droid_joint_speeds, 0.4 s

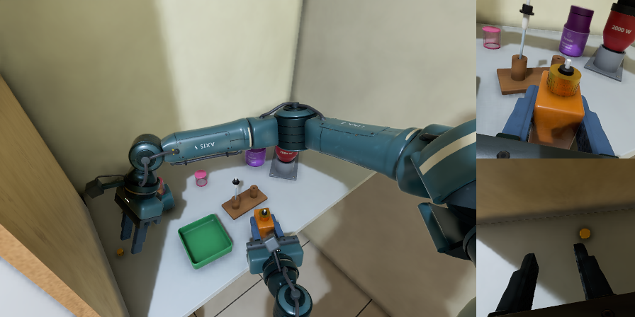R joints 63 46 -65 74 -90 67 147, 585 -249 65, 22 42 -88, 80 -59 -8, 40. L joints 46 -15 -103 72 -42 -24 -86, 306 -356 38, 31 -94 -17, -95 -31 -2, 37. Torso joints 323. Base. Camera 303 14 573, 12 -73 -67, -99 -15 -1

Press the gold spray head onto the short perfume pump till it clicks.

[-0.03, -0.15, -0.07, -0.22, -0.26, -0.21, 0.22, 0.64, 0.00, 0.00, 0.00, 0.00, 0.00, 0.00, 0.00, 0.76, 0.000, 0.000, 0.000, 0.000]
